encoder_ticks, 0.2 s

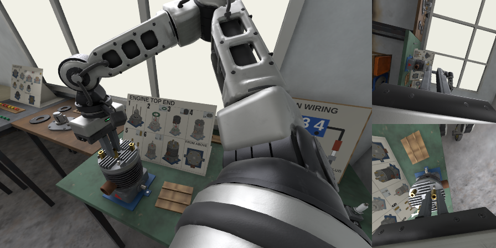R joints -41 137 40 113 -61 68 -139, 401 -224 243, 0 0 -100, -13 99 0, 12. L joints 14 46 -2 84 -47 72 9, 480 269 220, 36 -93 0, 0 0 100, 13. Torso joints 485. Base. Head -60 34. Camera 84 -77 526, 41 -72 -57, -87 -50 0
1587,3607,2499,3333,1351,2821,470,12,2209,2570,2024,3004,1508,2870,2148,13,485,0,0,2048,1363,2440

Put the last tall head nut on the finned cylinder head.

1580,3608,2495,3336,1344,2812,473,8,2209,2570,2024,3004,1508,2870,2148,13,485,0,0,2048,1364,2440
